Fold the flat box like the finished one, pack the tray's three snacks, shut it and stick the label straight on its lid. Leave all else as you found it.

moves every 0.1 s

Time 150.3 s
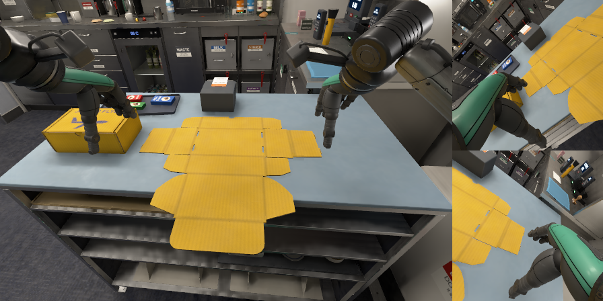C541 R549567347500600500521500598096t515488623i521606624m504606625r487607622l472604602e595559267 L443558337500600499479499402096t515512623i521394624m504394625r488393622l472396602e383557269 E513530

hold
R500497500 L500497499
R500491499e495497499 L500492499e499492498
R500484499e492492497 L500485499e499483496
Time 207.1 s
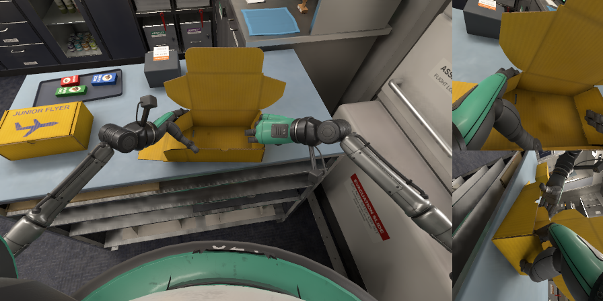C558 R524629343487581557401486498014t515536622i524565625m507564624r490542559l479541554e597588248 L477627345580560504521478405096t515534609i522374611m504373611r488373608l470377586e404591245 E504556

hold
Rt503520492i498484495m499486493r500500499l500500499
Rt504521492i498484495m499485493 Lt495496502i499501501
Rt504522491i498483495m499484493
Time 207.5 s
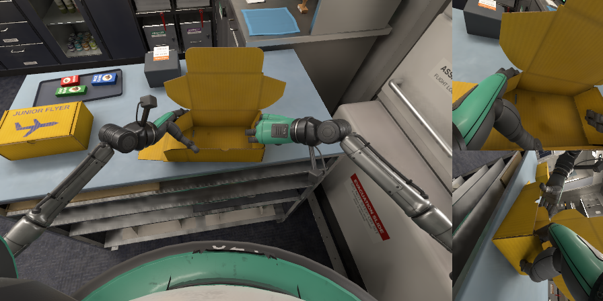C558 R524629343487581557401486498013t515536622i524565625m506563624r490542558l478541553e597588248 L477627345580560504521478405096t516533610i522374611m504373611r488373608l470377586e404591245 E504556

Rt504523490i497483494m499484492r500500499 Lt494495502
Rt504525490i497482494m499483492l500500499
Rt505526489i497482493r499501499
R501500501500500499500t505525490i498483494r499501499
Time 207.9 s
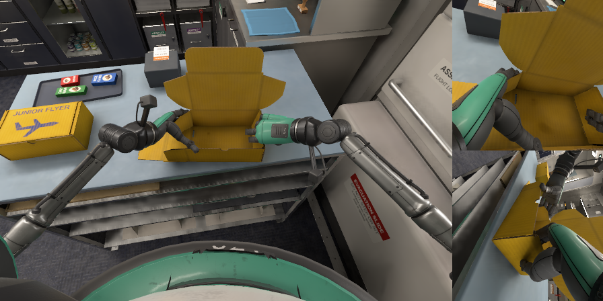C558 R524629343487581557401486498012t514536623i523564625m505562625r490542557l478541552e597588248 L477627345580560504521478405096t515533609i521374611m504373611r488373608l470377586e404591245 E504556

R501503501500500496500t505521492i498485495m500485493r500501498l500501499
R500506501500500493500t504518493i498486495m501486493 Lt494497502
R499507500500500491500t504515495m501487494
R499510500500500490500t504514495i499488496m500488494
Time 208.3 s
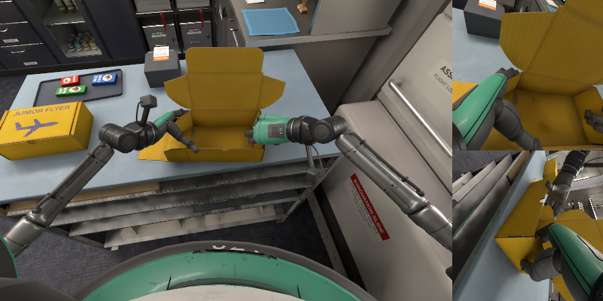C558 R524630344495581558400496498009t514537622i523562625m506561624r490543556l478542551e596588250 L477627346580560504521478405096t515533610i521374611m504373611r488373608l470377586e404591245 E504556

R499512500499500491500t504512496i499490497m499490495
R500513499499500493500
R500515499i499494498m500493497
R500516499t502515495i499494498m500495499 Li500502500
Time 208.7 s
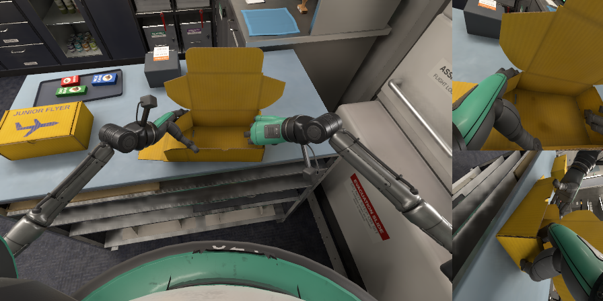C558 R524631344501581559400503498006t515537622i523558624m506557622r490543554l478542551e595588252 L477627346580560504521478405096t515533610i521373610m504373611r488373608l470377586e404591245 E504556

R500517499
R500518498t502515495 Lt494498501
Li500502501
R500518498 Li500503502
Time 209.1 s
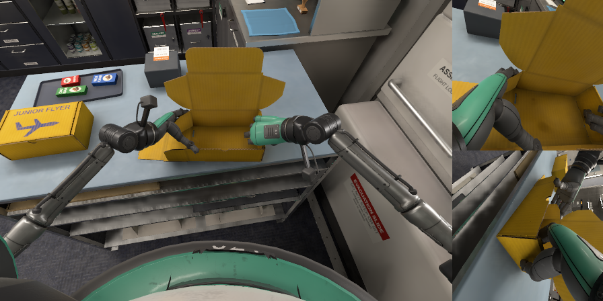C558 R524631345502581559400504498005t514537623i522557623m506556623r490543554l478542551e595588252 L477627346580560504521478405096t515533609i521373609m504373611r488373608l470377586e404591246 E504556

Rt503515495
R501518499
Li500503502
hold
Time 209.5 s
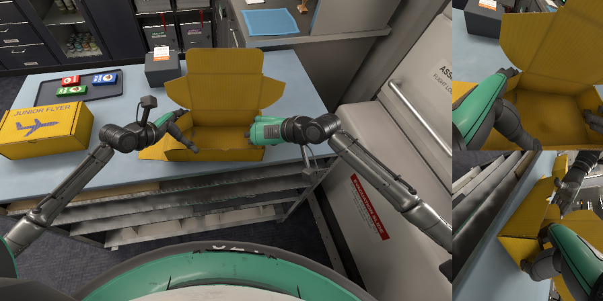C558 R524631345502581559400504498005t514536623i522557623m506556623r490543554l478542551e595588252 L477627346580560504521478405096t515534609i521374610m504373611r488373608l470377586e404591246 E504556

Li500503502
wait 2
Rt504523491i499493498m500494497 Lt495496502
R501519498t504525489i499492497m500493496 Li500502502
Rt504526489i499490497m499491496
R501519498497500500500
Rt504526488 Li500503502
hold
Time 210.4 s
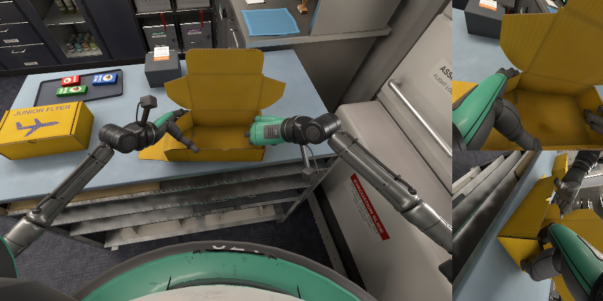C558 R524631345502581559400504498004t514537623i523556624m505555623r490543554l478542551e595588252 L477627346580560504522478405096t515533610i521374610m504373611r488373608l470377586e404591246 E504556

Lt495497501
L499503503500501501500t495501499i500500499m500498498r500497497l500498498
L497502506497505502500t495502498i500498498m500497497r500496496l499497497
L493501510495509503500t495503497i500497497
L481499510495510504500
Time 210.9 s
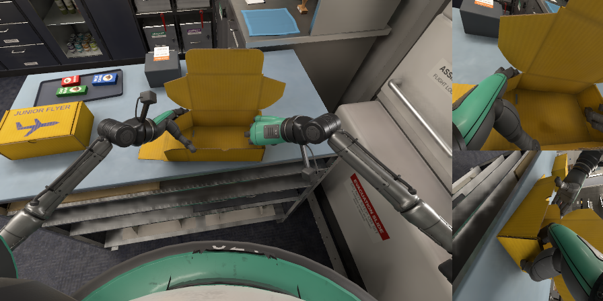C558 R524631345502581559400504498004t514537623i523556624m505555623r490543554l478542551e595588252 L476627347578562497517475405096t512535607i521372609m504370609r488370604l469375584e402590250 E504556

L469498506497507505500t499502498i500498498
L460497500501503506500t503501499
L458496494505499506500t505500500
L460494485511493506500
